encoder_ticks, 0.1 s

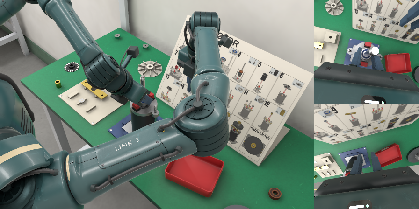R joints 104 29 -101 73 -77 90 -138, 556 -170 981, -1 0 -100, 2 -100 0, 26. L joints 114 -1 -109 103 -105 75 110, 444 -73 961, 57 1 -82, 4 -100 1, 29. Torso joints 347. Base. Camera 39 -546 1587, 48 49 -73, 72 -70 0
3230,2372,899,2873,1173,3073,475,26,3345,2034,807,3221,850,2905,3302,29,347,0,0,2048

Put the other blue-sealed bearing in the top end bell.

3230,2372,899,2873,1173,3073,475,26,3339,2032,801,3221,843,2902,3307,19,347,0,0,2048
